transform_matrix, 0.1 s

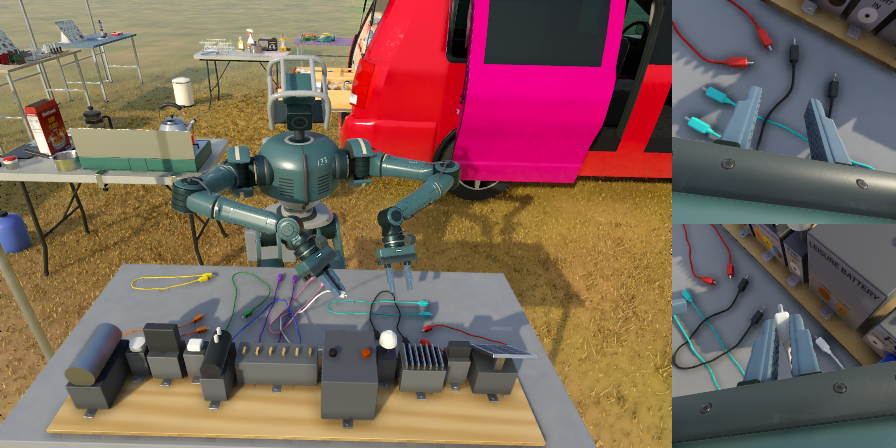R 584 7 182, 52 51 -69, 70 -72 0, 12. L 537 210 117, 64 0 -77, 0 -100 0, 42. Base. Camera 1381 -211 894, -83 21 -52, 24 97 2
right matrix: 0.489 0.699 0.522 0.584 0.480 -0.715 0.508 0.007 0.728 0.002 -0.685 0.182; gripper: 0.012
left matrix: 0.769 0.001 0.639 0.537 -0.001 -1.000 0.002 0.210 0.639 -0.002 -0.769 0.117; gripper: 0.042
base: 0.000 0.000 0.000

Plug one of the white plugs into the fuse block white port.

right matrix: 0.476 0.680 0.558 0.577 0.435 -0.733 0.523 -0.005 0.764 -0.006 -0.645 0.234; gripper: 0.000
